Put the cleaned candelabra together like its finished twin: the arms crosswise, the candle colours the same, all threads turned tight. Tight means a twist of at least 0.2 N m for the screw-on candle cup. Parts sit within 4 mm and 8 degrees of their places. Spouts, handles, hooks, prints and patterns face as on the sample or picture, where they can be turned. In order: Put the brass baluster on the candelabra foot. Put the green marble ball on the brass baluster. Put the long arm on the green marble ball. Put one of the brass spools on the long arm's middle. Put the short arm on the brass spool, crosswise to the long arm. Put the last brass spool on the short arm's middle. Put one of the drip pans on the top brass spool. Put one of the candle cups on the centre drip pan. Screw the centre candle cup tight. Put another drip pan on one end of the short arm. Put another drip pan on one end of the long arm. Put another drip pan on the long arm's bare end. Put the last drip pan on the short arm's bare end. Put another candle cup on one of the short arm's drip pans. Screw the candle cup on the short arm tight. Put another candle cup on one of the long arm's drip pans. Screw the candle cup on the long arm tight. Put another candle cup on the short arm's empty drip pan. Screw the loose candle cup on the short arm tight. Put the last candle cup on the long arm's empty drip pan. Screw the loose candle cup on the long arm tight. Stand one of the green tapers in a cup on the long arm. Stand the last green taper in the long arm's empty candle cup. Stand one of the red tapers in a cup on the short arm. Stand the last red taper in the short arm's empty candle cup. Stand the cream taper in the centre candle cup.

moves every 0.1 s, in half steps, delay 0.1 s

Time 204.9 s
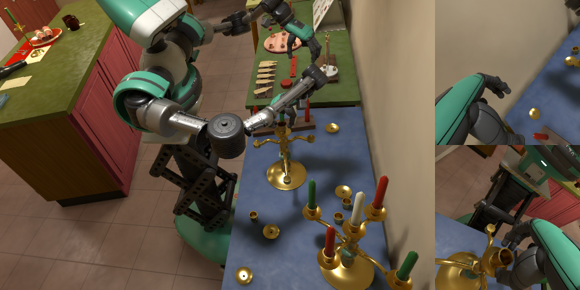C544 R519685449498600500407498537037t515521624i524572625m506573626r490541566l478539559e478636394 L547656503500600500415500553073t514497624i524409626m506409625r490460566l478461559e494648583

hold
hold
Rt500499500m500498499
R500500500500504500500t500505500i500495500m500493499
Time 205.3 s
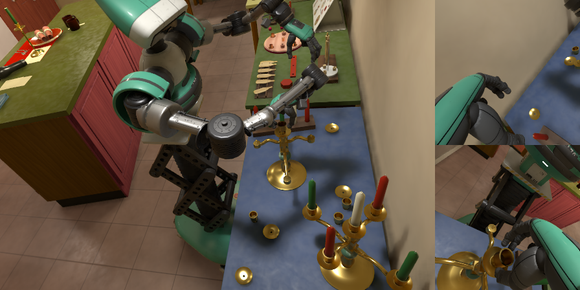C544 R519685448498600500407499536037t515521624i524572625m506573626r490541566l478539559e478636394 L547656503500600500415500553073t514497624i524409626m506409625r490460566l478461559e494648583

R500500500500508500500t500511500i500489500m500487499
R498500500500514500500i500489500m500489500
R498500500500526500500i500495500m500501500e488494480
R500502498498556500500t501503499i499500500m500499499
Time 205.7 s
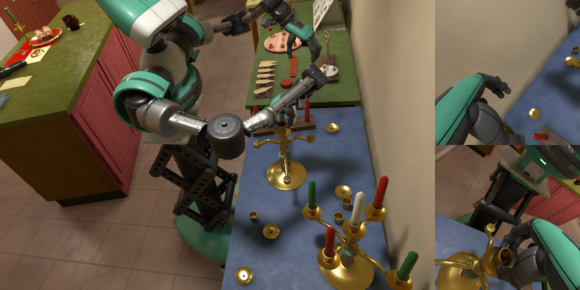C544 R519685449498600499409499541024t515526625i524565626m506565626r490541566l478539559e478636393 L547656503500600500415500553073t514497624i524409626m506409625r490460566l478461559e494648583

R502502498498588500500t501509498i499499499m500496498r500500498l501500498
R500502498500604500500t502513496i498495498m499492497r500500497
R498500498500608498500t502513496i499494498l501500497e429496421
R498500498498608498500t502514496i499492498m500491497r500500497
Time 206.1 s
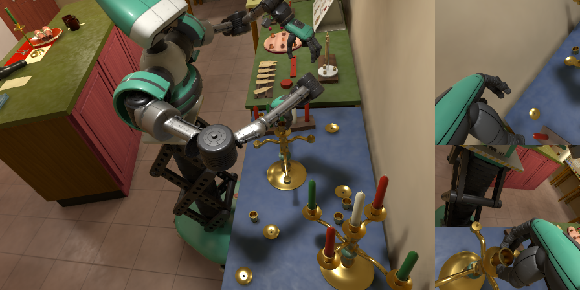C544 R519685448498600499441500581023t515527624i524565625m506565625r490541564l479540558e470637383 L547656503500600500415500553073t514497624i524409626m506409625r490460566l478461559e494648583

R498500500498610498500r500500497l500500498
R498500500500610498500l500500498
R498500498500608498500r500500497l500500498e433478453
R498500498500602500500
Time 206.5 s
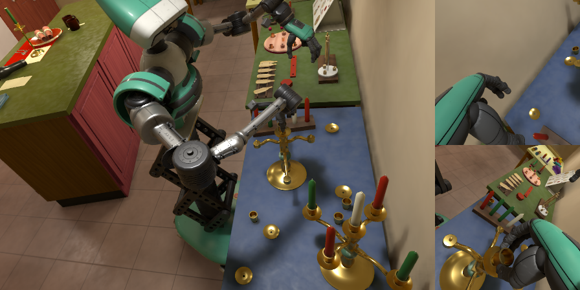C544 R519685448498600499512502599023t515527624i524564625m507565625r490540561l479540555e456634370 L547656503500600500415500553073t514497624i524409626m506409625r490460566l478461559e494648583

R498500500500598500500r500501497l500501498
R496502501500596498500
R496500499498594498500e498508500
R498500498498596498500t502514497r499501498l500501498
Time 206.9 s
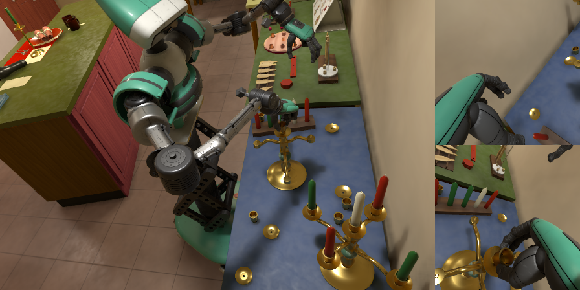C544 R519685448498600500572501569023t515527624i524565625m507565625r490541558l479540553e448631366 L547656503500600500415500553073t514497624i524409626m506409625r490460566l478461559e494648583

R498502500498602500500
R498502500498608498500
R498502500496610501500e579506555
R498502500496610501500e585498566
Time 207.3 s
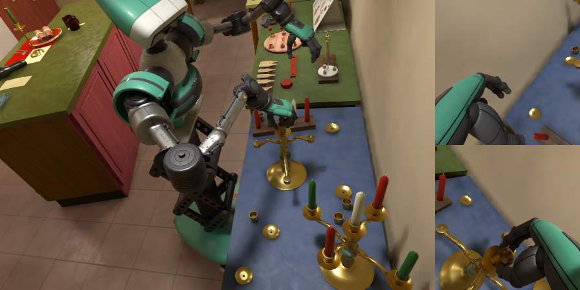C544 R519685448499600500600501507022t515527624i524565625m507565625r490542556l478541551e455633369 L547656503500600500415500553073t514497624i524409626m506409625r490460566l478461559e494648583

R498502500496610501500e585496576
R498500500496590499500e567496567
R498500500496550501500
hold
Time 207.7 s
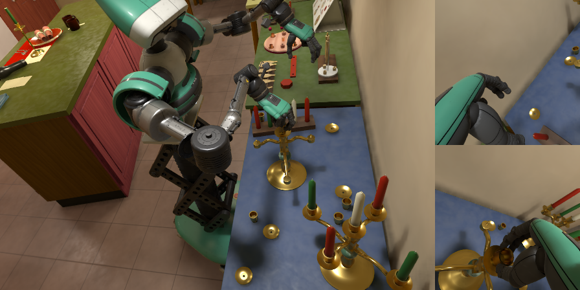C544 R519685449500600500580500440023t515527624i524565625m507565625r490542556l478541551e470633382 L547656503500600500415500553073t514497624i524409626m506409625r490460566l478461559e494648583

hold
hold
R498500500500498500500t501511497i499494498m499493497r500501500
R498500500500492500500t500504499i500498499m500497499
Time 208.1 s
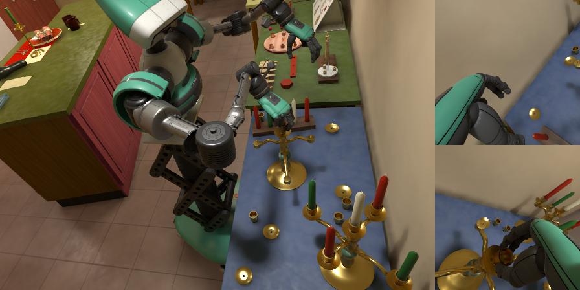C544 R519685448499600499576500435023t516527624i524565625m507565625r490542556l478541551e472633384 L547656503500600500415500553073t514497624i524409626m506409625r490460566l478461559e494648583

R498500500500484500500t500499500i500501500m500501500r500499500
R500500500500474500500t500499500i500501500r500499500e484490481
R500500500500444500500t500498500i500502500m500502500
R500500500500414500500t500498500i500502500m500502500
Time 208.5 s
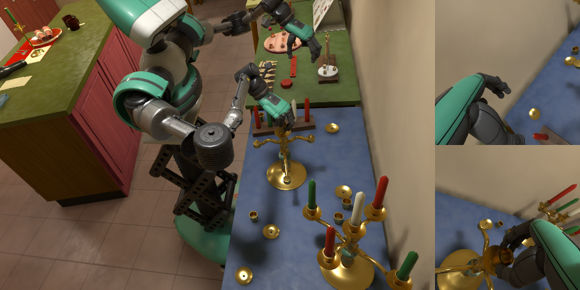C544 R519685448499600499582500443026t516526624i525567625m507566625r490541556l478541551e470632382 L547656503500600500415500553073t514497624i524409626m506409625r490460566l478461559e494648583

R498498500502396500500t499495500i500505500m500506500r500500501l500500501e420490431
R498498500502392500500t499496500m500507500r500498503l500499503
R500496500502390500500t499498500i499503500m500505500r500499506
R500498500502392502500m500501500l501498505
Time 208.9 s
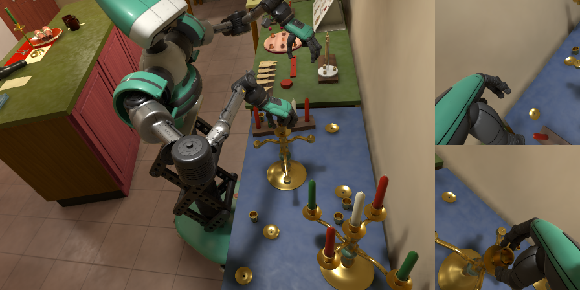C544 R518685449499600499600501504034t515522624i525571625m507571625r490541557l478541552e456630370 L547656503500600500415500553073t514497624i524409626m506409625r490460566l478461559e494648583

R502498500504398501500r500500503l500500503
R502498500504402499500r500500502l500500503
R504498499504404499500r500500502l500500502e502502500
R502498500504402501500r500500502
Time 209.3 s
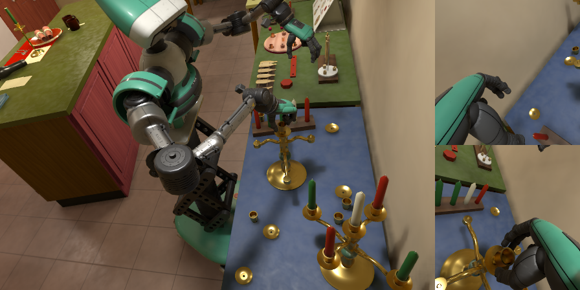C544 R518685448499600498573502569036t515521624i524572625m507573625r490540562l478540556e448631366 L547656503500600500415500553073t514497624i524409626m506409625r490460566l478461559e494648583

R502498500502400502500r500500502l501500501
R500498500502396500500r500500502l501500501
R500498500502392500500
R500500502502390502500l500499501e574514560
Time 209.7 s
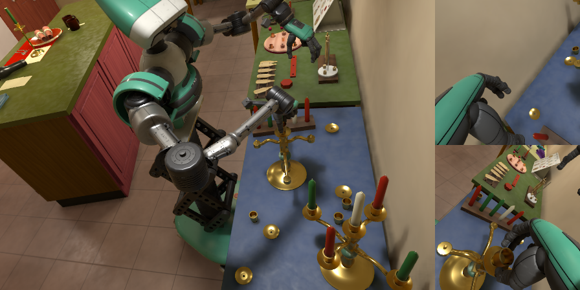C544 R519685448499600499513501599036t515521624i524572625m507573625r490540565l479540558e455633370 L547656503500600500415500553073t514497624i524409626m506409625r490460566l478461559e494648583

R500500502502390502500
R500498500500390500500e572500574
R500500500500392500500
R500500500500392500500e561490578
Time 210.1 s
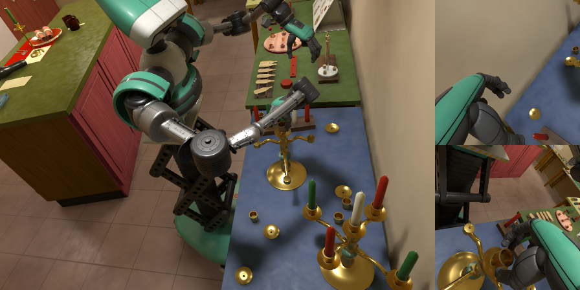C544 R519685448498600500442499581036t515521624i524572625m507573625r490540566l478539559e469636382 L547656503500600500415500553073t514497624i524409626m506409625r490460566l478461559e494648583

R500500500500414500500
R502500500498452498500
hold
R500500498
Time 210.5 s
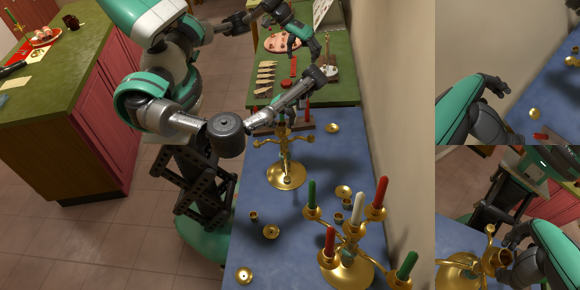C544 R519685449498600500407498536036t515521624i524572625m507573625r490540566l478539559e478635393 L547656503500600500415500553073t514497624i524409626m506409625r490460566l478461559e494648583

hold
hold
hold
R500500500500504500500t500505500i500495500m500494500
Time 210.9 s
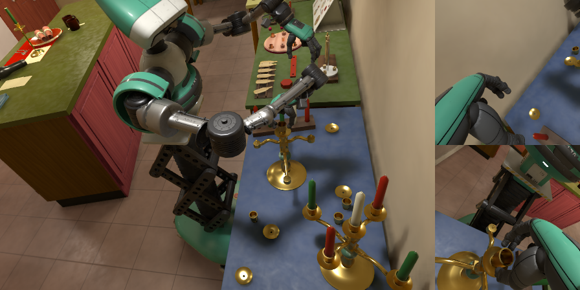C544 R519685448498600499407499536036t515521624i524572625m507573625r490540566l478539559e478635394 L547656503500600500415500553073t514497624i524409626m506409625r490460566l478461559e494648583

R500500498500510500500t500511500i500489500m500488500
R498500498500516500500t500512500i500489500m500488500
R498500498500526500500t500503499i500499499m500499499
R500502500500560500500t502509497i499499498m499499497r500501498l501501498e472502458
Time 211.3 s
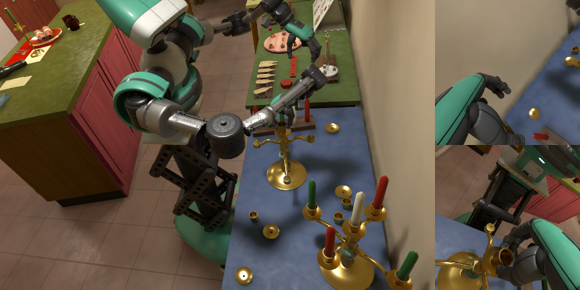C544 R519685449498600499410499543024t514526625i524564626m507565627r490540566l478539559e478635393 L547656503500600500415500553073t514497624i524409626m506409625r490460566l478461559e494648583

R500502500498592500500t503515495i499497498m499496496r500500497
R498500498498612500500t502514496l501500497
R496498499500614500500t501513497i499493499m500494499r500500497l500500498e424496420
R496498501500616498500r500500497l500500498
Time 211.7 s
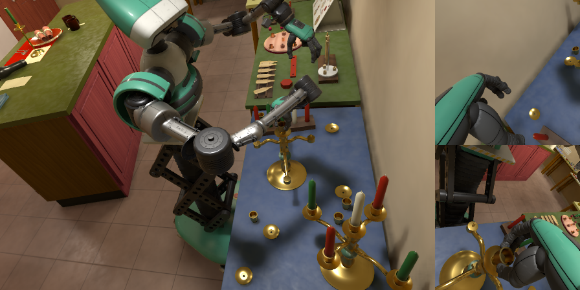C544 R519686448498600499452500588023t515528624i524566625m506566624r490540563l479539557e469636382 L547656503500600500415500553073t514497624i524409626m506409625r490460566l478461559e494648583

R496498501500614498500r500500497l500500498
R498500500500612498500m500494498r500500497l501501498
R498500500500608500500e442474462
R498500500500602500500r500501497l500501498
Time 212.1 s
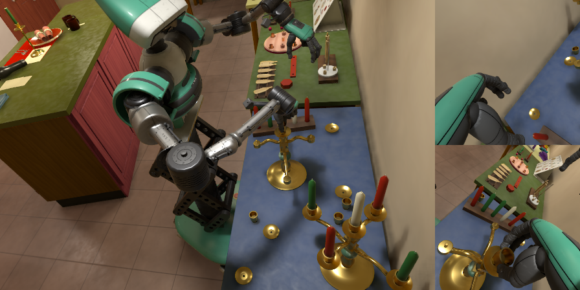C544 R519686448498600499528501596023t514528624i524565625m506566625r490540560l479540554e454633369 L547656503500600500415500553073t514497624i524409626m506409625r490460566l478461559e494648583

R498500500500596498500
R498500500498594498500
R498500500498596498500t503513497r500501499l500501498
R500500500496600499500
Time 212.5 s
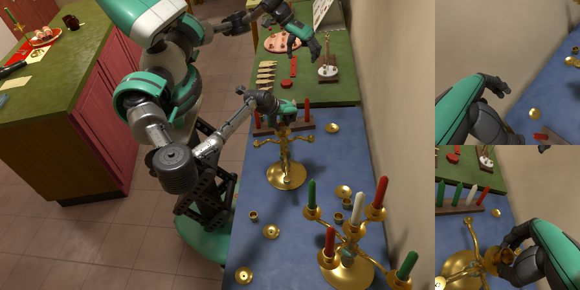C544 R519686448498600500581501558023t514528624i524566625m506566625r490541557l479541552e448629366 L547656503500600500415500553073t514497624i524409626m506409625r490460566l478461559e494648583

R500500500496606499500
R500500500496612501500i499493498r499501499
R500500500498616500500
R500500500496610499500
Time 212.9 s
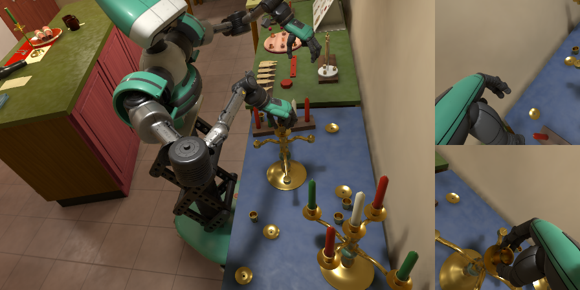C544 R519685448498600500599502488023t515528624i524566625m506566625r490542556l478542551e457630371 L547656503500600500415500553073t514497624i524409626m506409625r490460566l478461559e494648583

R500500500496574499500
hold
hold
hold
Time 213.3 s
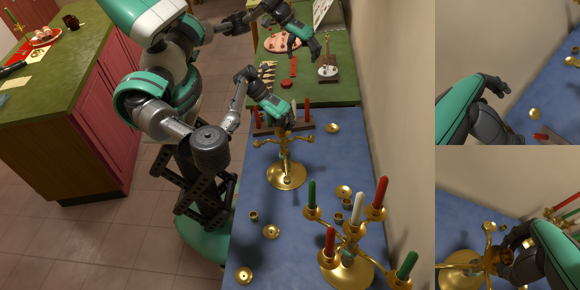C544 R519685449499600500586500448023t515528624i524566625m506566625r490542556l478542551e468632380 L547656503500600500415500553073t514497624i524409626m506409625r490460566l478461559e494648583

R500500498498500500500
Rt501510498i499495499m500496499r500501500
R500500498500496500500t500503499i500498499m500499499
R500498498500492500500t500499500i500501500m500501500r500499500e495492495
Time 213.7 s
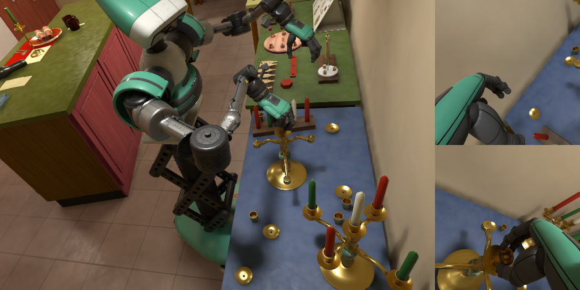C544 R519685449499600499586500449023t515528624i524566625m506566625r490542556l478542551e468632380 L547656503500600500415500553073t514497624i524409626m506409625r490460566l478461559e494648583

R500498498500484500500t500499500i500501500m500502500r500499500e490490490
R500498500500472500500t500499500i500502500m500502500
R500500500500440500500t499498500i500503500m500503500
R500500500500408502500t499495500i500505500m500505500r500500501l500499501
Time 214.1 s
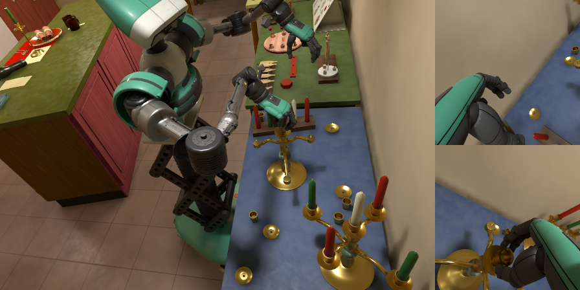C544 R519685449499600499593500462027t516525625i524568625m506568625r490542556l478542551e466631378 L547656503500600500415500553073t514497624i524409626m506409625r490460566l478461559e494648583

R498500498502390502500t499495500m500504500r500498503e420490441
R498498498504386499500r500499506l501498505
R500496500504392499500t500499500l501499504
R502498502504400499500r500500503e466490480
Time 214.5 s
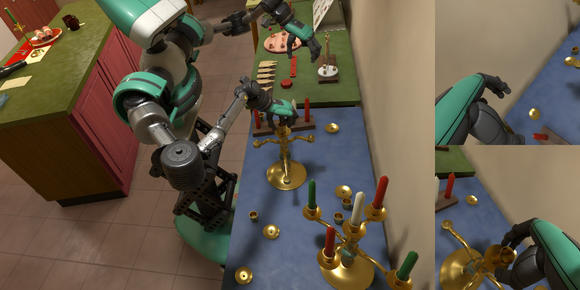C544 R518686448498600499594502534036t515521625i524572625m506572625r490540561l479540554e452630368 L547656502500600500415500553073t514497624i524409626m506409625r490460566l478461559e494648583

R502496502504406499500r500500502l501498503
R502496500504408499500r500500502l500499503
R500498500502406500500r500500502
R500500500502398500500r500500502
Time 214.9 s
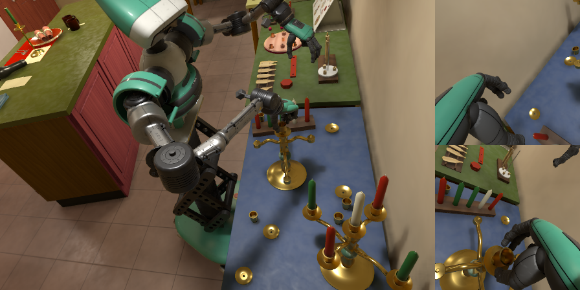C544 R519685448499600499554502584036t515521625i524572625m506572625r490540564l479538558e449629366 L547656503500600500415500553073t514497624i524409626m506409625r490460566l478461559e494648583

R502500500502390502500r500500502l500500501
R502498502502384502500l500500501e572518552
R500498502502382502500
R500498502502382500500
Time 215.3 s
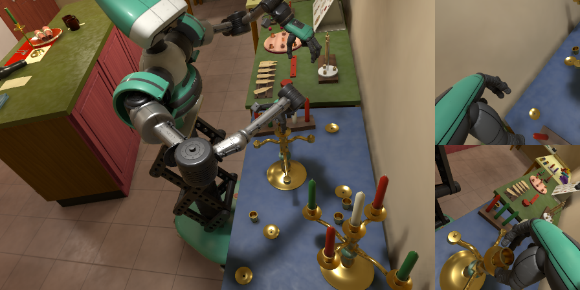C544 R519685448498600499482500598036t515521625i524572625m506572625r490540566l478539559e459634373 L547656503500600500415500553073t514497624i524409626m506409625r490460566l478461559e494648583

R500500502502384500500e576496580
R498502500500384500500e570484583
R500500500500392500500
R500500500498428500500
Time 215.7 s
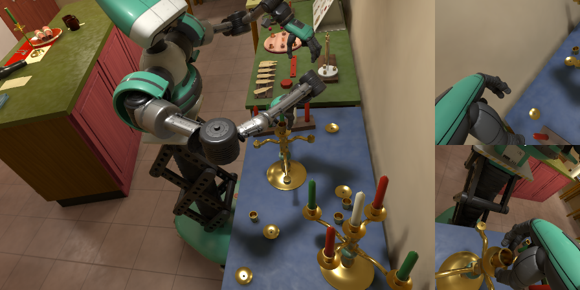C544 R519685448498600500417499556036t515521625i524572625m506572625r490540566l478539559e474633387 L547656503500600500415500553073t514497624i524409626m506409625r490460566l478461559e494648583

R500498500498470500500
R499500496
hold
hold
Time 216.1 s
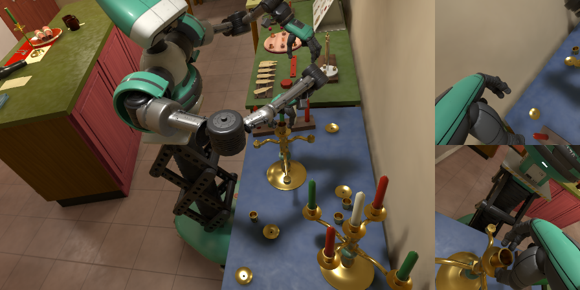C544 R519685448498600500407498536036t515521625i524572625m506572625r490540566l478539559e478633394 L547656503500600500415500553073t514497624i524409626m506409625r490460566l478461559e494648583

hold
R500500502500502500500t500504500i500497500m500498500
R500500500500508500500t500509500i500492500m500492500
R500500498500516500500t500512500i500488500m500488500
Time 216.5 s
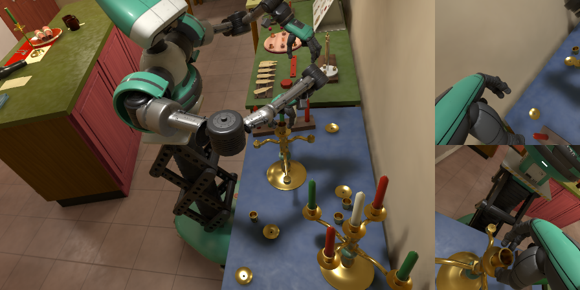C544 R519685449498600500407498537033t515523625i524571625m506571625r490540566l478539559e478633394 L547656503500600500415500553073t514497624i524409626m506409625r490460566l478461559e494648583

R498500498498526498500t500502500i499499500m500499500e489496482
R498500498498552498500t501506498i499501499m500501499r500500499l501501499
R500500498498580500500t502512496i499499498m500499497r500500497l501501497e457498441
R498500498500598500500t502514496i499496499m500496498
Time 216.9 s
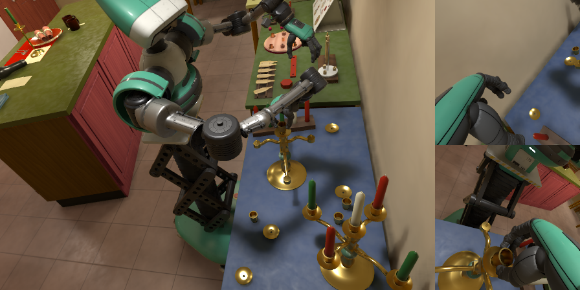C544 R519686448499600499420500560026t514526625i524567625m506567625r490540565l479539559e476633390 L547656503500600500415500553073t514497624i524409626m506409625r490460566l478461559e494648583

R498498498500602500500i499495499r500500497
R496498501500602500500t502513497i499493499m500494499r500500497l501500498e431492431
R496498501500600500500l501501498
R496498503500600498500r500500497l500500498
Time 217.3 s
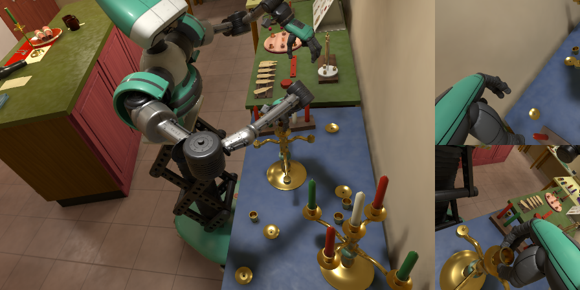C544 R519686448498600499477501597023t514528624i523566625m506567624r490540562l479540555e464633376 L547656502500600500415500553073t514497624i524409626m506409625r490460566l478461559e494648583

R498498502500594498500r500500497l500500498
R498498502502562498500
R498498500502528500500r500501497l500501498
Re495492497
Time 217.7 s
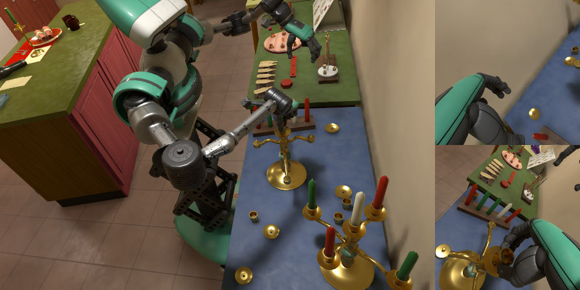C544 R519686448499600500529500596023t513528624i524566625m506566625r490540559l479540553e453630368 L547656503500600500415500553073t514497624i524409626m506409625r490460566l478461559e494648583

R498498502500500500500
hold
Rt504514496r500501499l500501499
R498498500500498500500t502507498i500497499m500497499
R500498500500494500500t500499500i500500501m500499500r500499500l500500501
